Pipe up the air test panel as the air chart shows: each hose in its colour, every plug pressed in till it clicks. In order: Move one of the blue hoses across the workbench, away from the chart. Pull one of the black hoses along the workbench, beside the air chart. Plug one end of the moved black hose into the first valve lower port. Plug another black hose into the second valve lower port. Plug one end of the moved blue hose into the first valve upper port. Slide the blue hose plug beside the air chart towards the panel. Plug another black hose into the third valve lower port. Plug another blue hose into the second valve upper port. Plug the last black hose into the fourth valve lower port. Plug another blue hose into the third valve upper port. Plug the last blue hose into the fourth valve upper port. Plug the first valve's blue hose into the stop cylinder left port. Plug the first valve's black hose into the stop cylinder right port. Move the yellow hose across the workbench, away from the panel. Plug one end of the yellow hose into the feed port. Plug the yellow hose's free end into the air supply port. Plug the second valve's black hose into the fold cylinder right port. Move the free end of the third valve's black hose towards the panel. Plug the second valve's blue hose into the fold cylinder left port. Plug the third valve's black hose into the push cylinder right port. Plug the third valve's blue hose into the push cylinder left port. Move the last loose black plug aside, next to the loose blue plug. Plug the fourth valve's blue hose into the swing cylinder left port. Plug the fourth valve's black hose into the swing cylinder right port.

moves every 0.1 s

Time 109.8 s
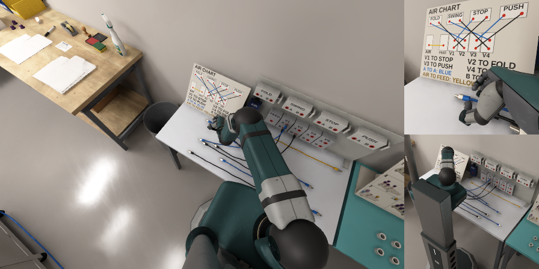C564 R521739390442573538552497585018t517524607i517569608m506544578e542618322

R534480465500496487500i500498499
R539485461500496485500t500504498i501494498m500499497
R541491459499496484500t500502499i500498499m500500499
R542496458498496484500t500505499i500496499m500500497
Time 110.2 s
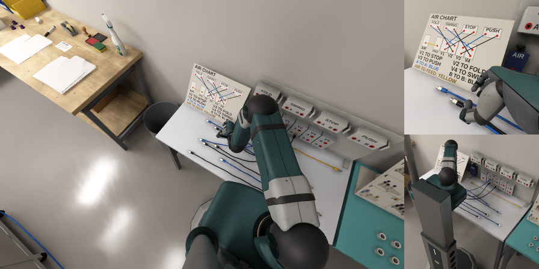C564 R537732374457583535546487588013t517527605i518565606m506543574e550606323

R542499458498497484500t500500501i500500501m500501500
R542500457497497484500t500502500i500497500m500500498
R543500458497498484500t500499501i500502501m500500502
R543500458496498485500
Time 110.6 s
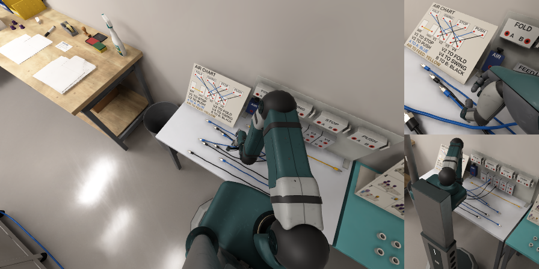C564 R553732358473591531539481590010t517528606i518564607m506544573e561602323

R543500458495499485500
R544500458495500485500
R543500459495500486500
R541501460494501487500
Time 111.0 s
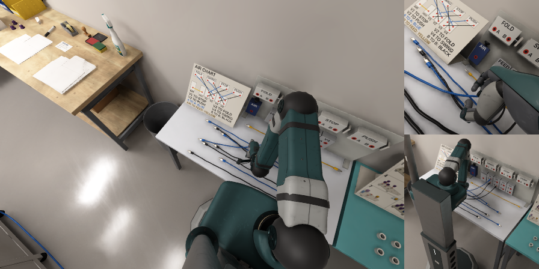C564 R574732338495597524533479592012t517528606i518566607m506543575e575602321

R541501460493502487500
R542500459493502487500
R544500458492503487500
R545500457491504488500
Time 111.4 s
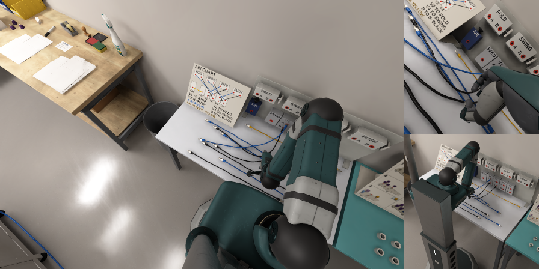C564 R592732321514598514532482593012t517528606i518566607m506543575e592603316

R545500457490504489500
R544500457490505489500
R544500458490505490500
R544500457489506491500
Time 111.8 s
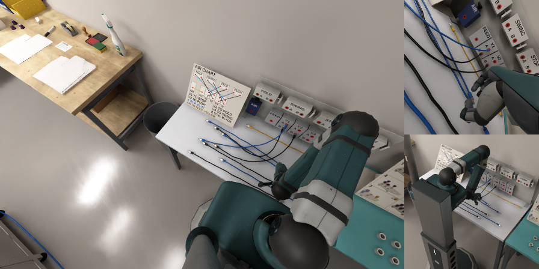C564 R610732303529596499536490593013t517528606i518566607m506543575e611603304

R543502459490508494500
R541504460492509495500
R538506463494510497500
R534507466496511498500
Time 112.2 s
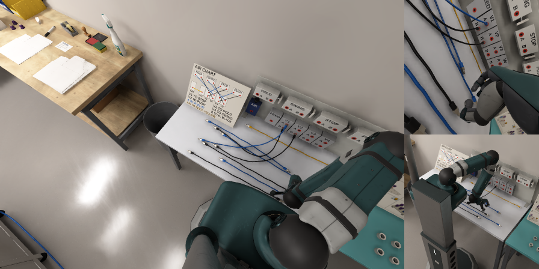C564 R627733286535592483547498588013t517528606i518566607m506543575e626602288

R527507473498510499500
R519505481498507499500
R511502489
hold
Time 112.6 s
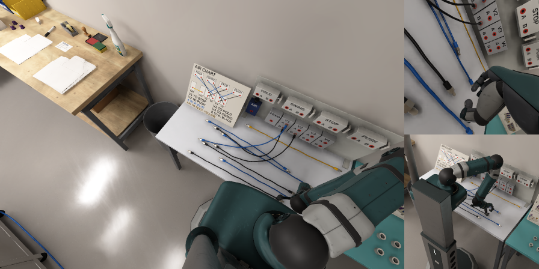C564 R635736278534591478555500583013t517528606i518566607m506543575e632603279

R501500498500501500500
hold
Rt500501500i500499500
R497503503500499500500t500502500m500500499
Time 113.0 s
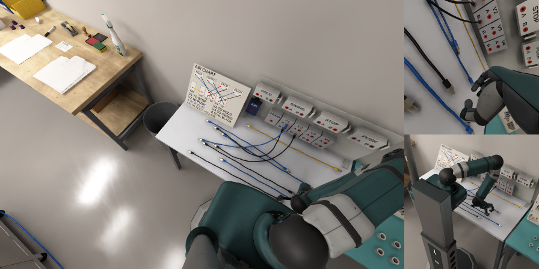C564 R635736277534591477556500583012t517528606i518566607m506543575e632603278

R492507506500497500500t500504499i500496499m500500497
R486514510500495500500t500501500i500499500m500500499
R482520514500493500500t500503499i500497499m500500499
R484521512500493500500t500499500i500499500m500500501
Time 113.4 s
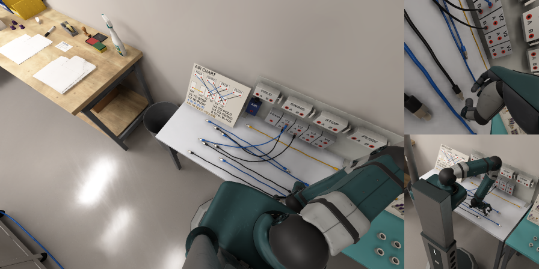C564 R630741281535591480550500587008t517530606i518564607m506543573e630610283

R490519507t500502499i500497499m500500499
R495516503t500499501i500501501m500500502
R498512501
R499507501
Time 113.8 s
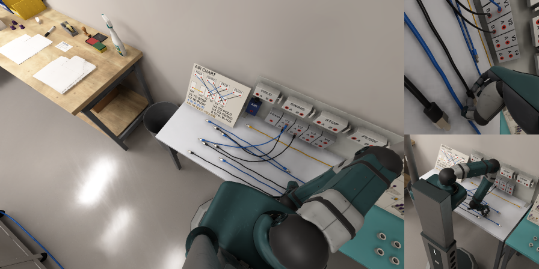C564 R628748283536591481547500588008t517531606i518563607m506543574e628617286

Ri500499500
Rt500505500i500496501
Rt501505500
Ri500496501
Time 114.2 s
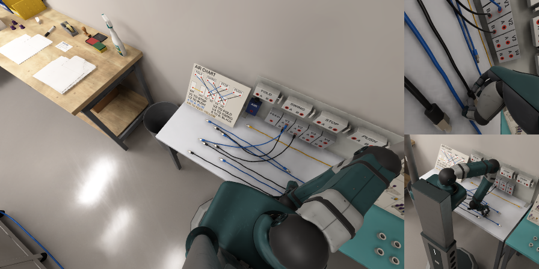C564 R628748283536592481547500588005t516533606i518561607m506543575e628617286

Rt501499499i500500501
R500502499t502505497i501495498m500500498
Rt502511494i502490495m500500497
Rt503514493i503487493m500500497
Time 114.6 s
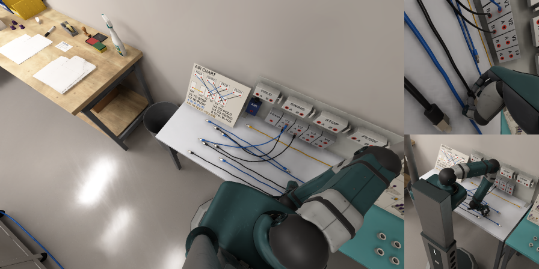C564 R628748283536592481547500588003t517534605i518560606m506543573e628617286

Rt502514494m500500497
Rm500500497
Ri500488494m500500497
R499502499498495496500t502513493m500500497
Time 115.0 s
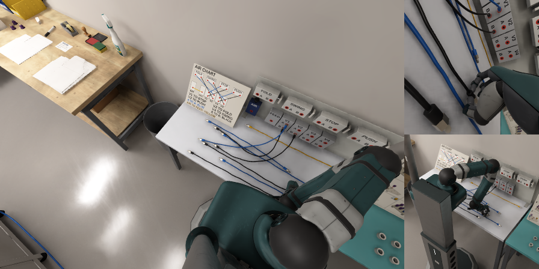C564 R628748284536592481547499588001t517535606i522559606m506543569e628617286

R499502499495489489500m500500497
R498503499493485485500
R498504499493484483500m500500497
R499503499494488487500
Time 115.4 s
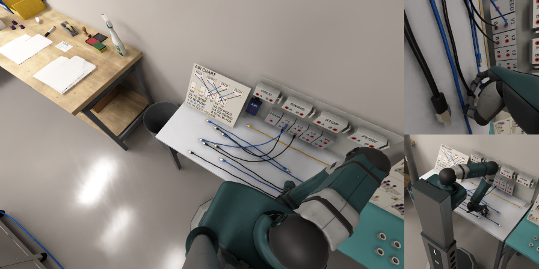C564 R628747284556581484530498595001t517535606i522559606m506543566e626624287

hold
R500499499498498498500i499488495m500501498
R501494500
R503484503
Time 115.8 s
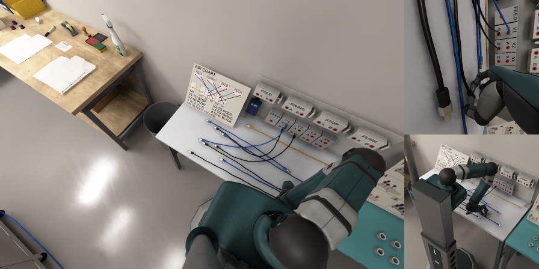C564 R628746284561578484525500597002t517535606i522558607m506544563e626624288

R503473506499499500500t502509495i498492496m500501499
R505468511497496501500t502505498i498495498
R507469517493493503500
R510474523487490506500
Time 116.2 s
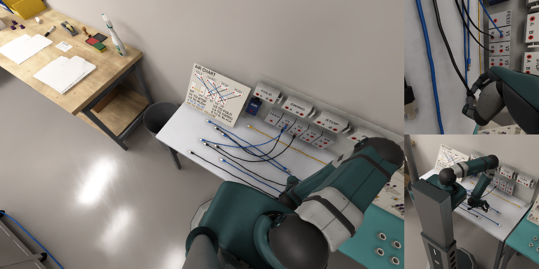C564 R630734288560578484520505598003t518534607i519559607m506545562e625608290

R513479528482486508500t500507496i500494497
R514484531480482507500t500509495i501493496
R513488533480479505500t500510494i501491495
R512493533481477503500t501512494i502490495
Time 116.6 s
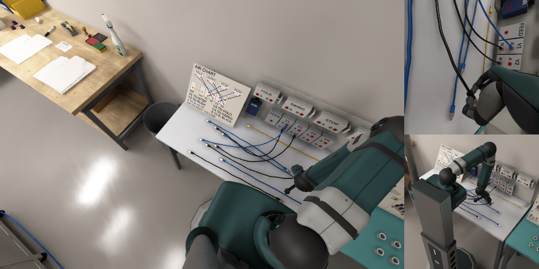C564 R636727300558578477494532594003t517534606i518558607m506545562e618587293

R512497532483475500500t501513493i502489494
R512499532484473498500t501514492i503488493
R512500533485472497500
R513500536486472497500t501515492i501487493
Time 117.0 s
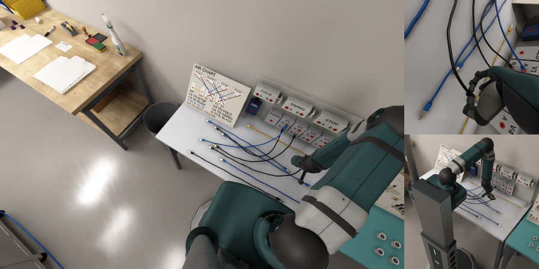C564 R642726314568572484461554575001t516535605i526557606m506545562e613584297

R514501538486472498500i495490494
R515502539487473498500
R516503538489476499500t504513493i502486491
R516506535493483499500
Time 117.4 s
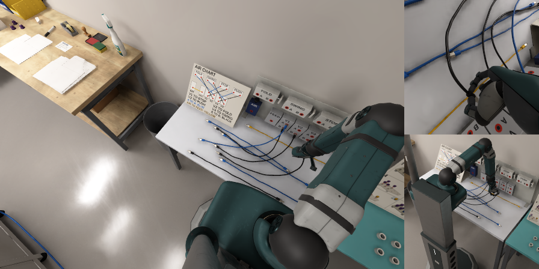C564 R649727330573568499439566544001t515536605i522559608m506545562e611587301

R516510531496491500500
R515512527499496500500
R514513524500498500500t503513494i503487492
R511511519t503514493i503486491
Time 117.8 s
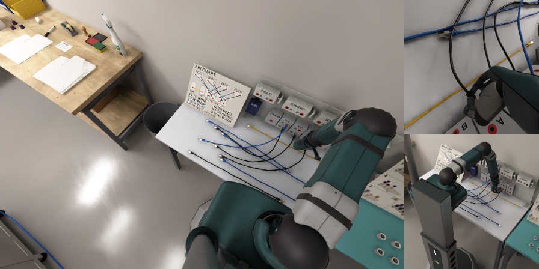C564 R655732342573568503436568535002t516535606i518558607m506545562e611597303

R507507513t503512494i503488492
R503503507t502508496i502491495
R501501503t501506497i499493496
Ri498494497
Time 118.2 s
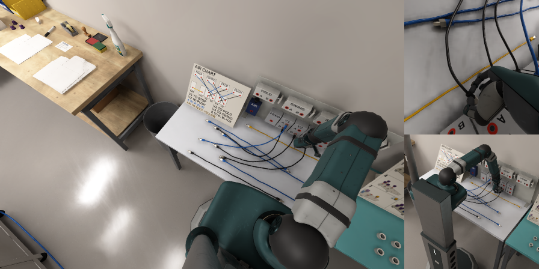C564 R657734346573568503436568535002t516535606i521558607m506545562e611601304

Ri500493496
hold
R501501501499502501500
R502501503497505504500
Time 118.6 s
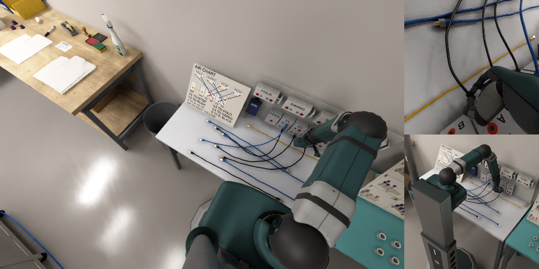C564 R658734346573569502435567536003t516534606i518558607m506545562e611601304

R504502505496508506500
R505502505495509507500
R504502505496507505500
R503500505
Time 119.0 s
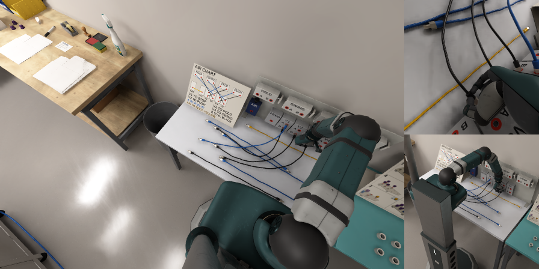C564 R659735348566574490434564539003t516534606i518558607m506545562e611606304

R502500504
R503500504500500500500
R503500505t500506498
R503500505
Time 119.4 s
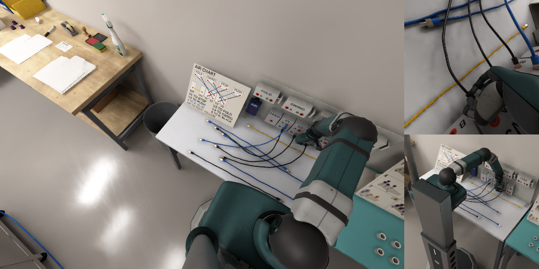C564 R660735349566575489434564539003t516534606i518558607m506545562e611608304

R503500505
R504499506t500508496i502492495m500500501
R503499505t499510495i502490494
R503499504t499511494i502489493
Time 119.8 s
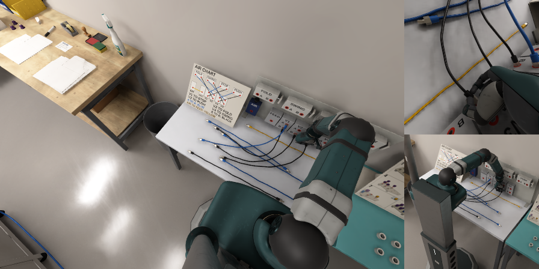C564 R661735351566575489434564539003t517534607i519558607m506545563e611609305

R500500500t499514493i502487492
hold
hold
R500500500i499490493
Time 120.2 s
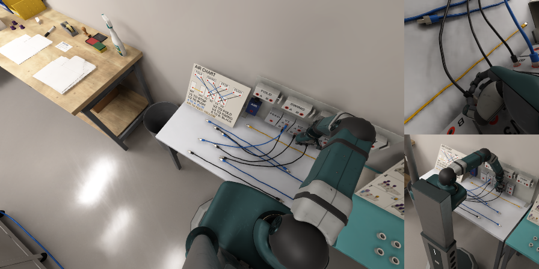C564 R661735351566575490434564540003t517533607i522557607m506545563e611608305

hold
hold
R501499502t501515492i503486491
R501497504
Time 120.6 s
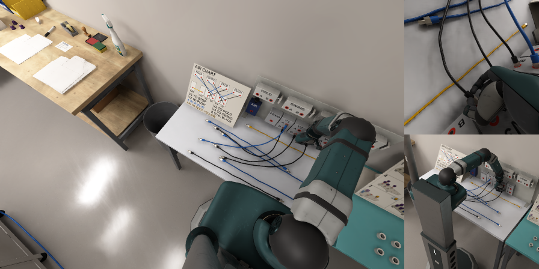C564 R661735350566575490434564540003t515534607i519558607m506545563e611608305

R502496506
R502495507
R503494508
R504495509
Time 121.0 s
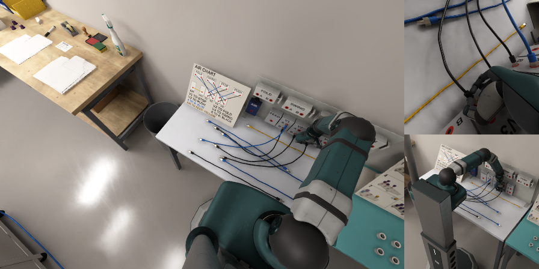C564 R661734352565575489434564539003t516533607i519558607m506545563e611608305

R505497508
R505497509
R506498509
R506498509501499499500
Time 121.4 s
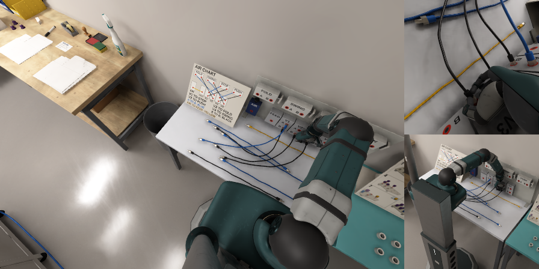C564 R661734353565575489433564539003t517533607i519558607m506545563e611610305

hold
hold
hold
hold
R505498505
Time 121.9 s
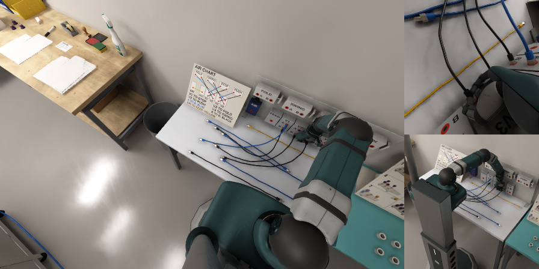C564 R662734354566575490433564539003t517534607i519558607m506545563e611610305

hold
R506498506
R507498506
Rt497515491
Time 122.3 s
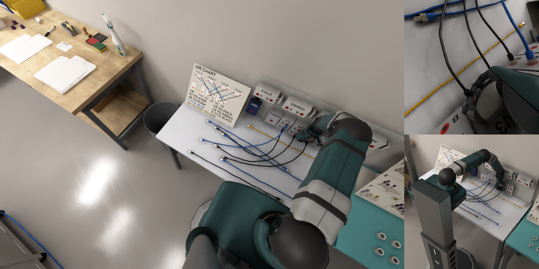C564 R662734354566575490433564539003t517534607i519558607m506545563e611610306

hold
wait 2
R506497507
hold
R507497508
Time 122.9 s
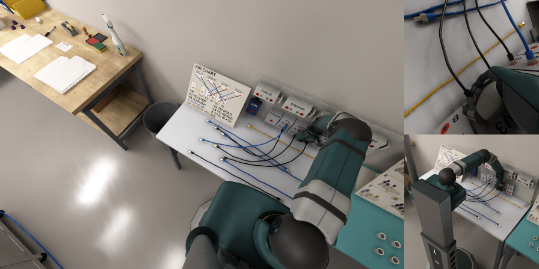C563 R662734354566575490433564539003t517534607i519558607m506545563e611611306

hold
hold
R503498504
R500499500
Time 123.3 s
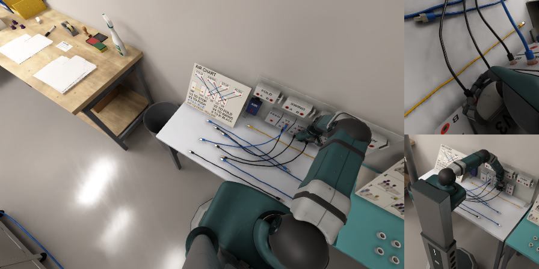C564 R662733354566575490434564539003t517534607i519558607m506545563e611610306

R500500499500500500500
hold
hold
hold
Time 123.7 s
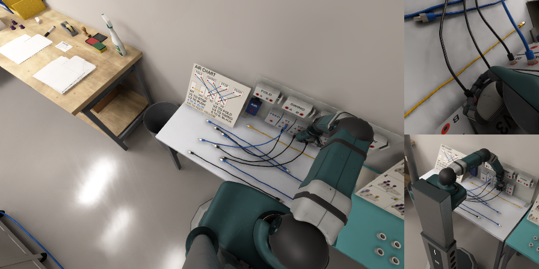C564 R661734353566575490434564539003t516534607i519558607m506545563e611609305

Rt499508496i501492496
Rt500500501i500499500
Rt500498500i500502500
Rt500496501i500504500
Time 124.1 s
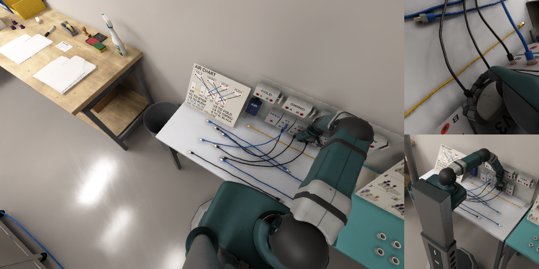C564 R661733353566575490434564539005t516532607i519559607m506545563e611609305

Rt500495500i499506500m500500502
R500500500t501496499i499506500m500498507
Rt501499499i499503500m500499506
Rm500498508
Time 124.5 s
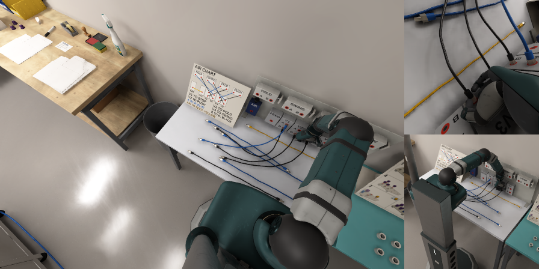C564 R661733353566575490434564539011t517529607i518565607m506544569e611609305

R499501499501498499500m500499508
R498501496503495496500m500500508
R498501494504493494500m500502506
R497501493504493494500m500501500
